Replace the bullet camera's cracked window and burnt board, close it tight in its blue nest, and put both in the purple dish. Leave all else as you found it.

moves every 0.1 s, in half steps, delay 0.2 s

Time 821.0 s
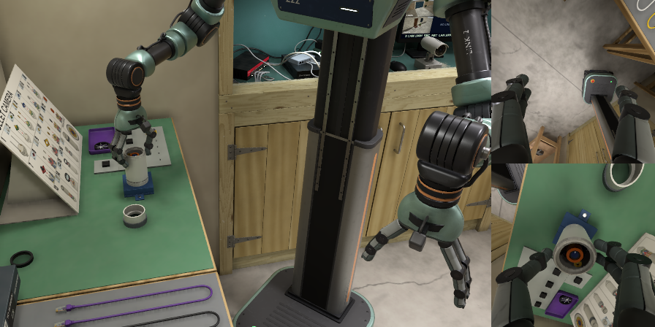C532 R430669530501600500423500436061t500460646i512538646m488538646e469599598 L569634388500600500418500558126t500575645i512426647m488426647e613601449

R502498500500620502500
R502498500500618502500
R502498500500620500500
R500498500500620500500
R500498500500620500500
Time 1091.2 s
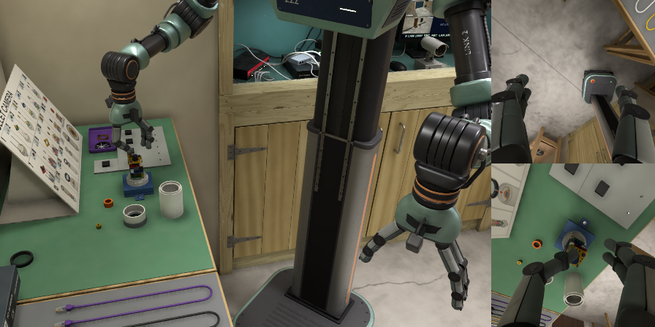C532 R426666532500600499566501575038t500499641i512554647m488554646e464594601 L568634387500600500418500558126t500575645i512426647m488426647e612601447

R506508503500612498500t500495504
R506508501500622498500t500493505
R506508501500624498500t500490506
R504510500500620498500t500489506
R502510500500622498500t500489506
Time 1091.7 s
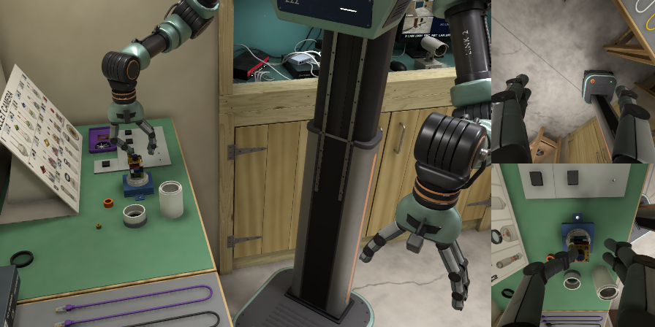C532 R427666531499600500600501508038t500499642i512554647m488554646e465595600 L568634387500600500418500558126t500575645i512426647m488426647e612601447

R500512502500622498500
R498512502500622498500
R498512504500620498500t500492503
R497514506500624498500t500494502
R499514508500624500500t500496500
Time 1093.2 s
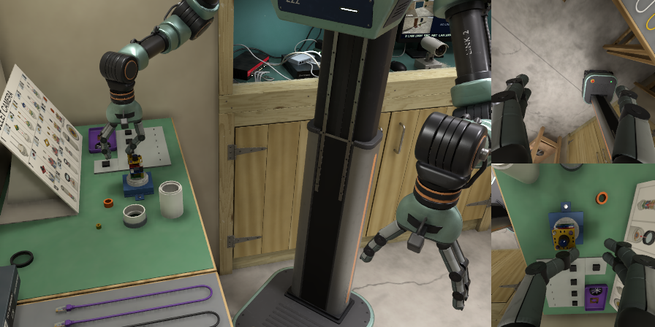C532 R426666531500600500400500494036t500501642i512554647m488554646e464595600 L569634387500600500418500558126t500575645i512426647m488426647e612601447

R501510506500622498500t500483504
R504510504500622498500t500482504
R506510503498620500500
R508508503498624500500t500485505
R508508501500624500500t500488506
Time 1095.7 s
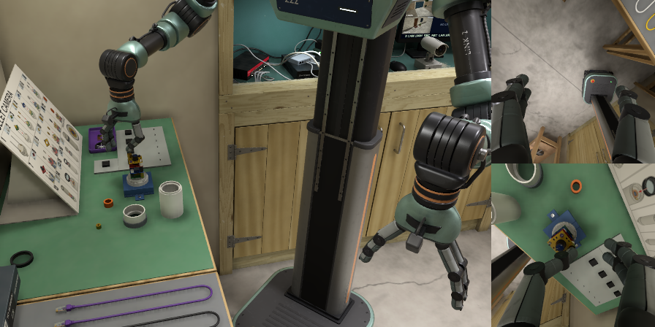C532 R425665532500600500401500511039t500498642i512554647m488554646e463594601 L568634387500600500418500558126t500575645i512426647m488426647e612601447

R502498500500380500500
R502498500500382500500
R504498500500382500500
R506498501500380500500
R506498501500382502500
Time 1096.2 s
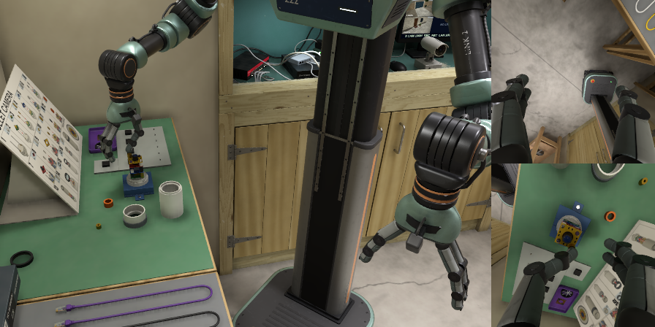C532 R426665531500600500441500419039t500498642i512554647m488554646e463595600 L568634387500600500418500558126t500575645i512426647m488426647e612601447

R504498500500384502500
R504498502500382500500
R504498502502382500500
R504500504502380500500
R504498502500380500500
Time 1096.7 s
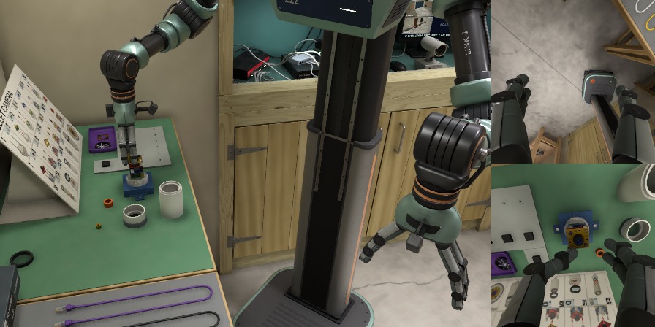C532 R427665531500600500541500409039t500498642i512554647m488554646e464595600 L568634387500600500418500558126t500575645i512426647m488426647e612601447

R504498504500380500500
R504498504500384500500
R501498506500380500500
R500498504500380500500
R500498504500380500500
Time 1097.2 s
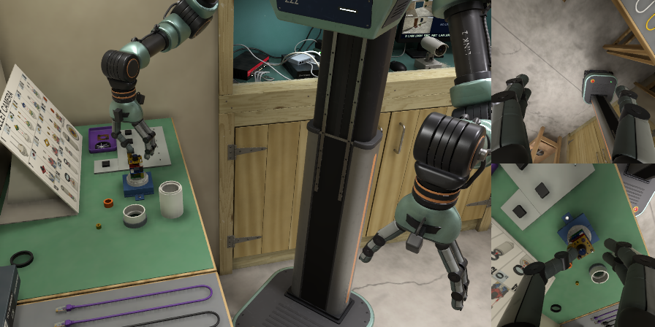C532 R427665531500600500600500491039t500498642i512554647m488554646e464594601 L568634387500600500418500558126t500575645i512426647m488426647e612601447

R500498504500382500500
R502504504500412500500
R502514502500456500500
R502516500500488500500
R502510502
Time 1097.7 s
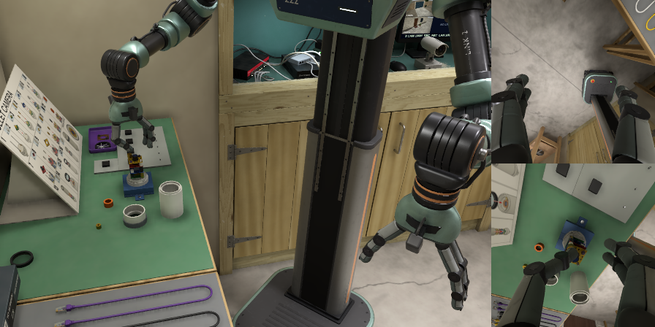C532 R427665532500600500570500571039t500498642i512554647m488554646e464594601 L568634387500600500418500558126t500575645i512426647m488426647e612601447

R504508502500530500500t500496501
R504508502498576500500t500493503
R506506503498608500500t500491504
R506506501500620498500t500489506
R504506500500622498500t500487507
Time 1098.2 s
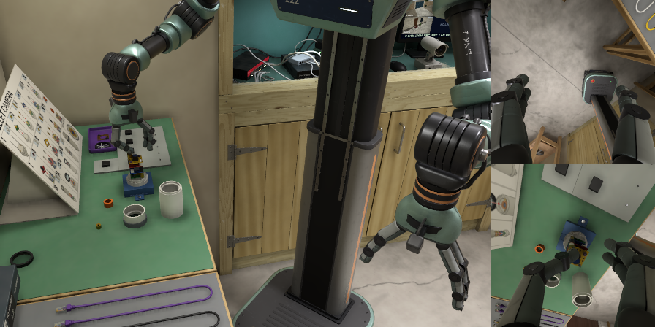C532 R427667532499600500587501550037t500500640i512554647m488554646e465595601 L568634387500600500418500558126t500575645i512426647m488426647e612601447

R500508500500624498500t500489506
R498508500500622500500t500491506
R498510502500622500500t500493505
R498510504500622500500t500494505
R498512504500622498500
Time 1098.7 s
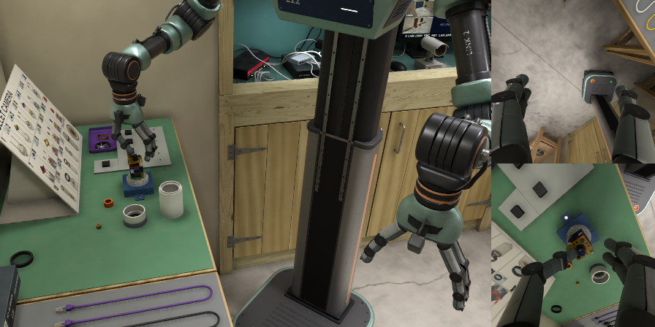C532 R427666531499600500586501449040t500497642i512554647m488554646e465596600 L569634386500600500418500558126t500575645i512426647m488426647e612601447

R497512506498622498500t500495504
R499512506498622498500
R499512506500620498500t500494503
R500512504500622498500t500492502
R502512504500622498500t500491502
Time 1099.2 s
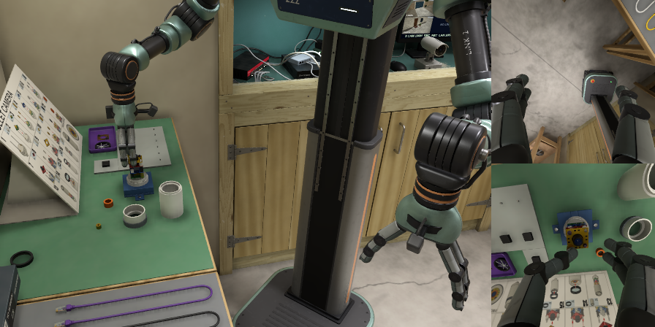C532 R426666530499600500498500400038t500499643i512554647m488554646e464596599 L568634387500600500418500558126t500575645i512426647m488426647e612601447

R501510506500622500500t500489502
R501508506500622500500t500489504
R501508506498620500500t500489505
R503508508498620500500t500492506
R503508508500620498500t500497505
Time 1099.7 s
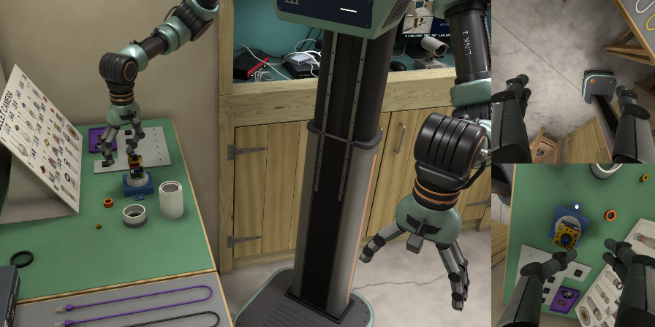C532 R425667531499600500412500452041t500496641i512554647m488554646e464596599 L568634386500600500418500558126t500575645i512426647m488426647e612601447

R503508508500620498500t500501504
R503508506500622498500t500501504
R503510508500622500500t500498504
R501510508500622500500t500493504
R501510510500622500500t500488504
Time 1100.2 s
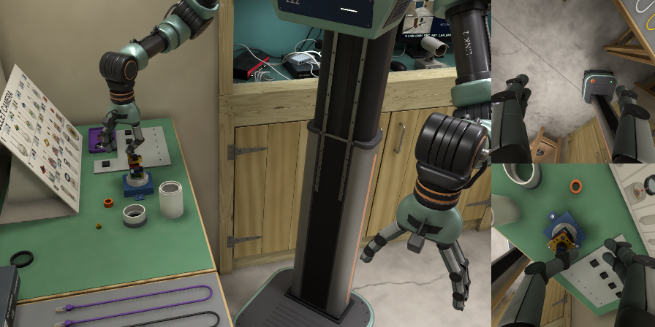C532 R426666531500600500415500553035t500502642i512554647m488554646e464595600 L569634386500600500418500558126t500575645i512426647m488426647e612601447

R503510508500622498500t500483504
R505510509500624498500t500480503
R506506505500606500500t500480503
R506494503500560500500t500482504
R504486500500522500500t500488505
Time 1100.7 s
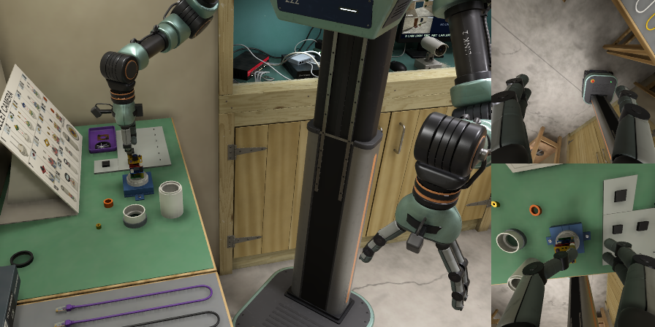C532 R426667532500600500503500600042t500495641i512554647m488554646e464594601 L568633387500600500418500558126t500575645i512426647m488426647e612601447

R500488500t500499503
hold
R502496502
hold
Rt500508498
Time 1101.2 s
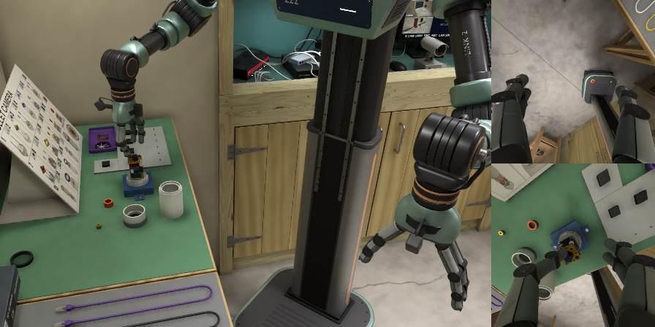C532 R426665532500600500520500598053t500484646i512554647m488554646e463593602 L568634386500600500418500558126t500575645i512426647m488426647e612601447

Rt500511497
Rt500511496
Rt500507497
hold
hold
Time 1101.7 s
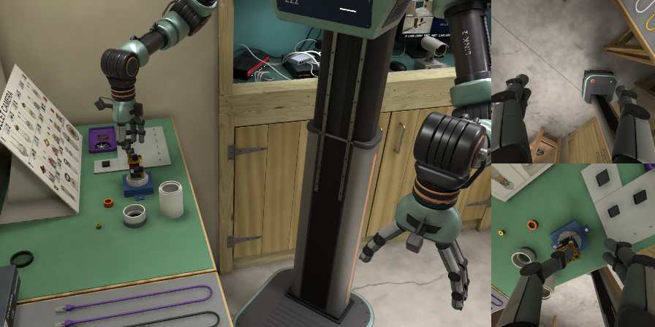C532 R426665532500600500520500598042t500495643i512554647m488554646e463593602 L568634387500600500418500558126t500575645i512426647m488426647e612601447

Rt500501500
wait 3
R502500502500456500500
R500502502500410500500
R498502500500388500500
R498500500500386500500
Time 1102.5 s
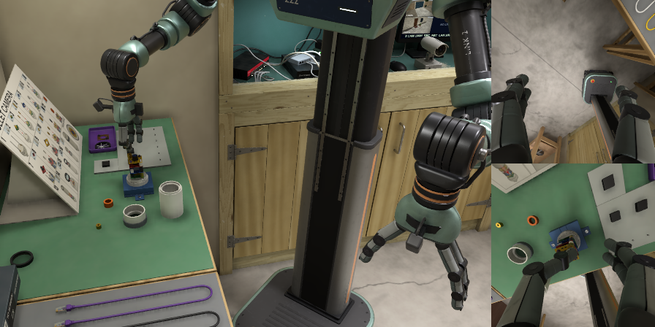C532 R426665532500600500490500599039t500498642i512554647m488554646e463593602 L568634387500600500418500558126t500575645i512426647m488426647e612601447

R500498500500384500500
R500498500500386500500
R500498498500388500500
R500498498500386500500
R500498498500386500500
